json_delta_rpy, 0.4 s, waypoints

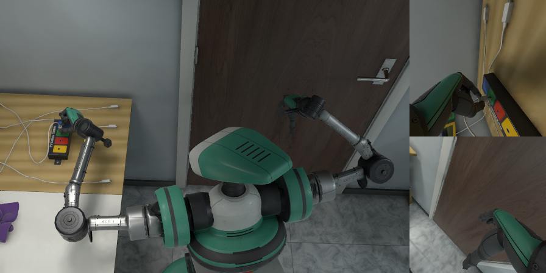R 397 -280 980, -1 1 -100, 100 0 -1, 96, tips 15 -12 123, 21 106 124, 4 106 125, -13 107 122, -28 104 102. L 608 513 851, 20 75 -63, -96 28 3, 1, tips 16 -34 124, 16 -57 125, 6 -44 66, -10 -42 59, -21 -40 53. Base. Camera -551 363 2500, 51 -18 -84, -24 -97 6

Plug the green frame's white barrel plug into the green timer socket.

{"right": {"position": {"x": 0.1, "y": 0.1, "z": -0.1}}, "left": {"position": {"x": -0.7, "y": 0.6, "z": -4.0}, "grip": 0.00, "thumb": {"thumb_x": 1.5, "thumb_y": -7.6, "thumb_z": -1.6}, "index": {"index_x": 0.9, "index_y": 7.9, "index_z": -2.5}, "middle": {"middle_x": 0.0, "middle_y": 0.0, "middle_z": -0.4}, "ring": {"ring_x": -0.1, "ring_y": -0.1, "ring_z": -0.4}, "little": {"little_x": 0.4, "little_y": 0.0, "little_z": 0.0}}, "base": {"forward": -0.2, "left": -0.1, "turn_left": 0.0}}
